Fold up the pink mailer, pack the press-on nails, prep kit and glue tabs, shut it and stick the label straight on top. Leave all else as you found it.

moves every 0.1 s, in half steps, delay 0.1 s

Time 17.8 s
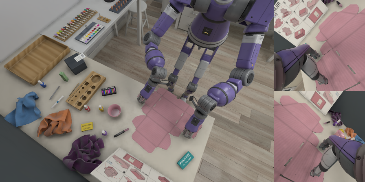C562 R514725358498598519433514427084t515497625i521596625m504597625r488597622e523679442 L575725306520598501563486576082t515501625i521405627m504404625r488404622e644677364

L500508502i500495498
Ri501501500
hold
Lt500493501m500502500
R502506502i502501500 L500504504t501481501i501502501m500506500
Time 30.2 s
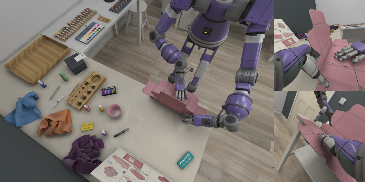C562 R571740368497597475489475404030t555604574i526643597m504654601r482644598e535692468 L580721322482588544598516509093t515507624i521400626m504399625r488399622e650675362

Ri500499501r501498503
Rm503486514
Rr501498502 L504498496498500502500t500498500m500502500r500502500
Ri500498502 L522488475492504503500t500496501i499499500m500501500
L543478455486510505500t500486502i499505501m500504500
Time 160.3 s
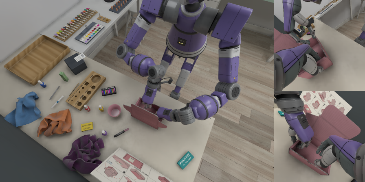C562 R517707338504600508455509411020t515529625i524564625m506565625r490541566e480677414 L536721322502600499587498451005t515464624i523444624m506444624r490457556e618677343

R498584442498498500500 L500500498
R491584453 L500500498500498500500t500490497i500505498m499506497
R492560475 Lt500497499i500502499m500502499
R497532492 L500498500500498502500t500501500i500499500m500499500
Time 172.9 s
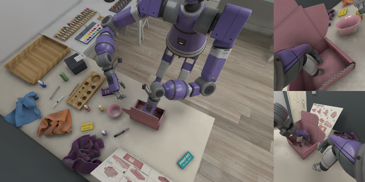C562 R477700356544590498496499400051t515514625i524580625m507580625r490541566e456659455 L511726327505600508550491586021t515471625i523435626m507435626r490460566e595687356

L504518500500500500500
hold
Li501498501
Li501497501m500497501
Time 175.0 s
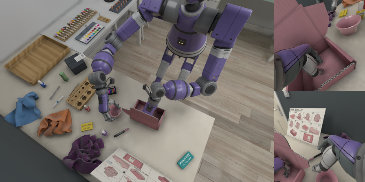C562 R467698319555582482469500405058t515510625i523583625m506583626r490541566e463665423 L510727327503600506550494586020t515471625i524437626m506435625r490460566e596688356

R541522483493494480500t500500499 Lm501494501
R525510516497498490500t500501500i500499500m500498500
R516502533498502496500t500508499i500495500m500495499r500500498 Li502491502
R516502533498502496500t500501500i500499500m500499500r501500500 Li501491502
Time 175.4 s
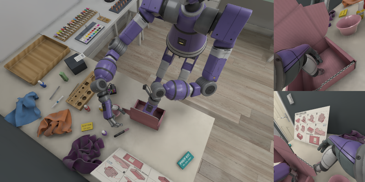C562 R475702315567572482474500404053t515512624i523581625m506581626r489541566e468669418 L511727327503600506550494586021t515471625i524436625m506435625r490460566e596688356

R518502531m500501500e491508544 Lm500495502
R522502530500502496500t501495500e491506544 Li501490502
R526500526498504494500t501494501
R531502520499506492500m500499500
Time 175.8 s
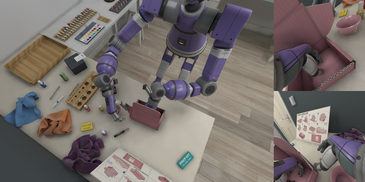C562 R479702322568570480472499404046t514518624i523579625m506580625r490540566e466671428 L510727327503600506550494586021t515471625i524436625m506435625r490460566e596688356

R533500510499508492500t502492501m500499500 Lm501496502
R536500500499510492500t502497501i500498500m500498500
R530498494499510492500t502503500
R523498491498508494500t502510499i500496500m500497499r500500498
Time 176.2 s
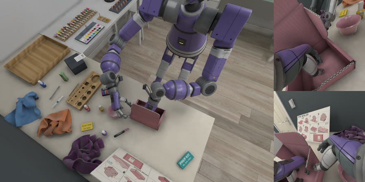C562 R486701325570566474466499406050t513514625i523579625m506579625r490541566e467674434 L511727327503600506550494586021t515471625i524436625m506435625r490460566e596688356

R515498491498506496500t502515498i500494500m500495499r500500497
R513500493498504496500t502515497i500493499m500493498
R511500493498504496500t502514497i500493499m500493499r500500497 Li502490503
R511500491498504496500t502513497i500493499m500493499r500500497
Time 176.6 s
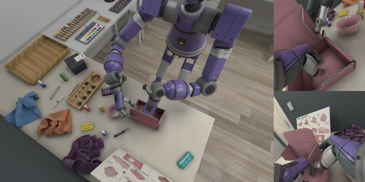C562 R490700324572563470462500408032t514526623i523573625m506574624r490541563e469676435 L510727327503600506550494586021t515471625i524436625m506435625r490460566e596688356

Rt501505499i500496499m500497500 Li502489503
Rt501503500i500496499m500497500r500500497 Li502488502
R500500498i500497500
Rt501500501i500499501m500499501r500501497 Lm500496501
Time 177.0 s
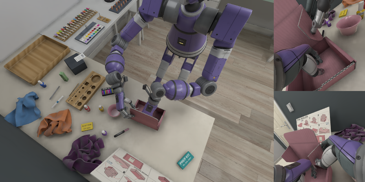C562 R492700323572562469460500408021t515532622i523569624m506569624r490541560e470676435 L510727327503600506550493586021t515471625i524437626m507435626r490460566e596688356

Rt501499501
Rt501501500i500498500r499501499
R502500496m500499500r499501500 Li502487501m500497501
R504500494500502500500t502502500
R507500492500504498500t502507498i499496499m500496499
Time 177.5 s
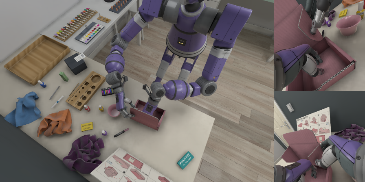C562 R492700323572562469460500408022t514531623i523568625m506568625r490542557e469676435 L510727327503600506550493586021t515471625i524436625m506435625r490460566e596688356

R507500492t503512497i499494498m500495498
R507500492500502500500m500495498r500501499
R507498492500502500500t503510497i500494498m500494498 Li501491502
R505498492500502500500i500494499
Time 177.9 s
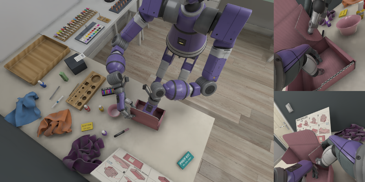C562 R493700321572562467458500409013t515537622i523565624m506565623r489543557e470677434 L510727327503600506550494586022t515471625i524433625m506435625r490460566e596688356

R505498492500502500500t501506498m500495499r500500499 Li501492502
Lm500498501
R502498494t501505499i500497500
R502498494t502506499i500497500m500497500 Li502492502
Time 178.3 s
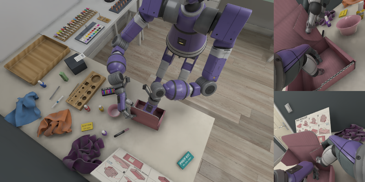C562 R494699321571562466457500410006t515540621i523561623m506561623r489543556e471677434 L510727327503600506550494586022t515471625i524434625m506435625r490460566e596688356

R502498494i500496500m500497500 Li502493502
Rt502506498m500496499
Rt502507498i499495499m500495499
R500500496 Li501493502
hold
R500500496t502509498i500495499 Li501494502
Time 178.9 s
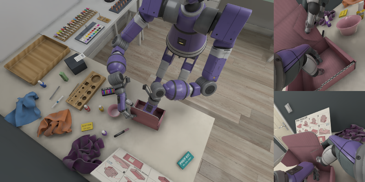C562 R494699320571562466457500410003t514541622i523559624m506559624r489543556e471677433 L510727327503600506550494586022t515471625i524434626m506435626r490460566e596688356

R498500498t502507498i500496499
R498500500t501503499i500499499m500499499
R496498502500500502500t500500499i499499500m500499500
R492498503i499500500m500500499
R490498505502500502500i500499500m500499500
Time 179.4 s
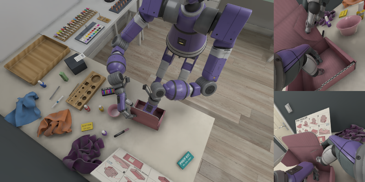C562 R494699320571562466457500410004t514541622i523560624m506560624r489543556e470677433 L510727327502600506550494586021t515471625i524435626m506435626r490460566e596688356

R492500505t500501499i500500499m500500499
R492500503502500502500t500500499i500501499m500501499 Li501494501
R490500505t500491501i500507500m500507500r500499502 Lm501497500
R488498505502500504500t501493501i500504500m500504500r500498504
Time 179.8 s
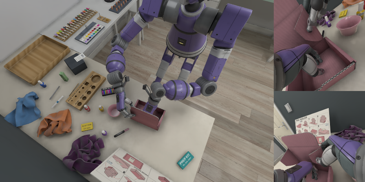C562 R492698321570563467457500410009t514538622i523562625m506562624r489543556e469676434 L510727327502600506550494586022t515471625i524435626m506435626r490460566e596688356

R482496507505498508500t502487501i501510500m500510501r500498506 Li501495501
R475492508507496514500t502490501i501503500m500503501r500499505
R469490508507496516500t502484501i501508501m500507501r500499505 Lm500498500
R467490508509496519500t500492501m500505501r501499504 Li501496501
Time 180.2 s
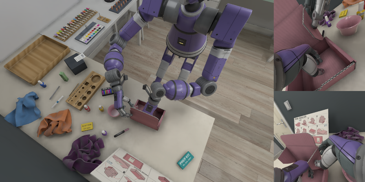C562 R488697323566569470458500409030t515525623i523570625m506570625r490541562e467674435 L510727327502600506550494586022t515471625i524434626m507435625r490460566e596688356

R462486505511494523500t500496500
R460480503512492527500t499501500m500502500r500500502
R470486502509494519500
hold
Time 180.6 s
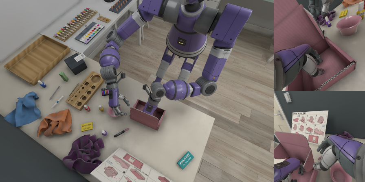C562 R480694325554581478462500407042t515518624i524575626m506575626r490540565e462668433 L510727327502600506550494586022t515471625i524434626m507435625r490460566e596688356

Li501497501
Lm499497501
hold
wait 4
R491508511500496506500t500499500i500501500m500501500 L506498504i501498501m500498500
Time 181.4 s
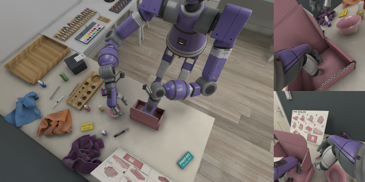C562 R478693326552583479463500407041t515518624i524575626m506575625r490540566e462667432 L510727327502600505550494586022t515471625i524434626m506435625r490460566e596688356

R482514527501490512500t500498500i500503500m500503500 L509476511
R480514535501488514500 L511440521i500501500m500501500
R482514537501486512500t500498500 L518414531502498498500i499502499
R482516537501488512500t500498500i500502500m500502500 L534414536500496498500i499502499
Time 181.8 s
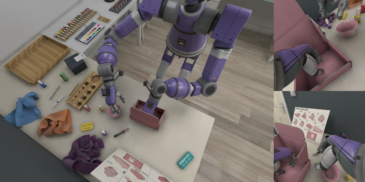C562 R475696331546587483470497405046t515517624i524578626m506578625r490540566e460666436 L512718330504600507550492586023t515471625i525433626m506434626r490460566e596688355

R480516535501488512500t500497500m500502500 L548428537500494500500t500502500i499500499m500499500e516498493
R482514535501488512500i500502500m500502500 L570460535500482500500e538506505
R482514535501488514500t500498500i500502500m500502500 L589490524500472498500i500498500
R482514535501488514500t500497500i500503500m500502500 L584504498500468498500t501503500i500497500m500497500
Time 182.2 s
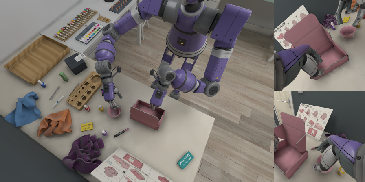C562 R470699339539591488480495402050t515514624i524579626m506580625r490540566e458664443 L525705338503600507541493591025t514473625i524434625m506433626r490460566e600688355

R480516535503488512500m500502500 L572508471498464498500i500498500m500498500
R480516535503486512500t500497500i500502500m500502500 L552510437498464498500t500504500i500496500m500496500
R482516535501486512500i500502500m500502500 L538512414498466498500t500502500i500498500m500499500
R482516535501488512500t501498500i500502500m500503500 L532510404496466500500t500504500i500496500m500496500
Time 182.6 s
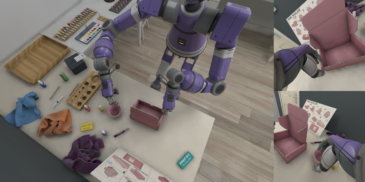C562 R465703347530595492490495401055t514511624i524582626m506582625r490540566e457661449 L539707329502600506516493599031t515476625i524430625m506430626r490460566e610689357

R482516535501488512500t501498500i500502500 L532508404496464500500t500502500i500499500m500498500e506486476
R480514535501488514500t500497500i500503500m500503500 L532510404496464500500t500505500i500495500m500495500
R480516535501488512500 L532510404498466500500t500501500i500499500m500499500
R480516537501488512500t500497500i500503500m500502500e494478526 L532510404498466500500t500505500i500495500m500495500
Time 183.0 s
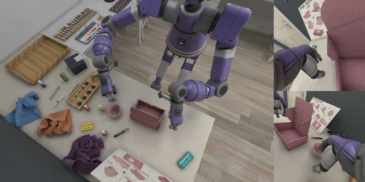C562 R461706355521598495500495400061t515509624i524585626m506585625r490540566e456658455 L546709308500600505489495599038t515480625i524427625m506426626r490460566e611687353

R482516537503488514500m500502500 L531508402496464500500t500502500i500499500m500499500
R484514535503488514500t500497500i500502500m500502500 L530510406496466498500t500506500i500495500m500495500
R482516535501488512500i500502500m500503500 L530510404496466498500t500501500i500499500m500499500
R480514535501488512500t500497500i500502500 L530508404494466500500t500505500i500494500m500494500
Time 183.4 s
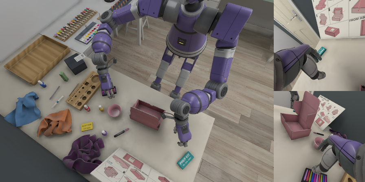C562 R456710363512599498509497400066t515506624i524587626m506587625r490540566e455654460 L553711286500600504463497593046t515484625i524423625m506423626r490460566e607682347

R482516537501488512500i500502500m500503500 L530508404494466500500t500501500i500499500m500499500
R482514535501488512500t500498500i500502500 L530510408496466500500t500506500i500494500m500494500
R482516535501488512500 L528508412496468500500
R489510521501492508500t500499500 L516504445496480500500
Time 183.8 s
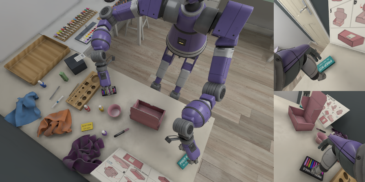C562 R452713371502600499519499402071t515504624i524590626m506590625r490540566e454650466 L560713265500600501440499580054t515488625i524419625m506418626r490460566e599675340

L503502482
hold
hold
hold
